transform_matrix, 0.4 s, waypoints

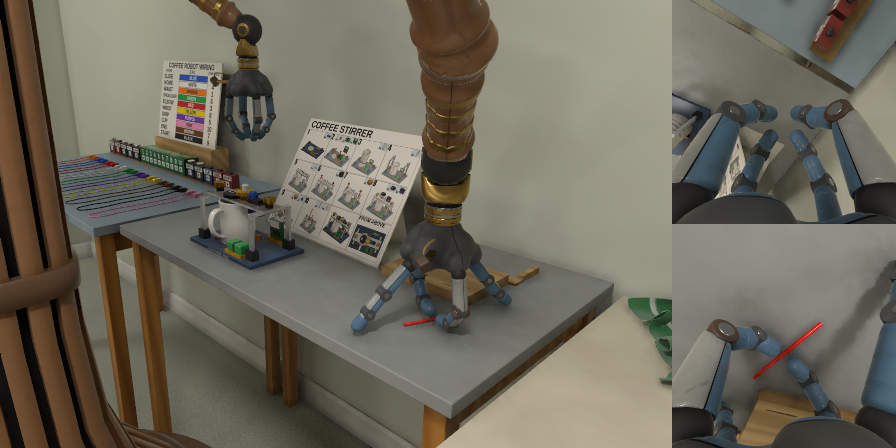R 432 -510 3, 0 0 -100, 39 92 0, 20, tips 0 -19 163, 146 0 158, 0 20 162, -143 0 160. L 637 310 208, 0 1 -100, 28 96 1, 32, tips 0 26 179, 25 0 179, 0 -26 179, -25 0 178. Base. Camera -281 -1000 452, 66 68 -31, 72 -69 1
right matrix: -0.920 0.392 0.003 0.432 0.392 0.920 0.001 -0.510 -0.002 0.002 -1.000 0.003; gripper: 0.020; thumb: 0.000 -0.019 0.163; index: 0.146 0.000 0.158; middle: 0.000 0.020 0.162; ring: -0.143 0.000 0.160
left matrix: -0.959 0.284 -0.004 0.637 0.284 0.959 0.009 0.310 0.006 0.007 -1.000 0.208; gripper: 0.032; thumb: 0.000 0.026 0.179; index: 0.025 0.000 0.179; middle: 0.000 -0.026 0.179; ring: -0.025 0.000 0.178
base: 0.000 0.000 0.000

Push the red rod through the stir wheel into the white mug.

right matrix: -0.920 0.392 0.005 0.432 0.392 0.920 -0.001 -0.510 -0.005 0.001 -1.000 -0.001; gripper: 0.015; thumb: 0.000 -0.016 0.163; index: 0.145 0.000 0.158; middle: 0.000 0.017 0.163; ring: -0.146 0.000 0.157
left matrix: -0.955 0.295 0.000 0.637 0.295 0.955 0.010 0.310 0.003 0.010 -1.000 0.208; index: 0.026 0.000 0.179; ring: -0.026 0.000 0.179
base: 0.001 0.000 0.000
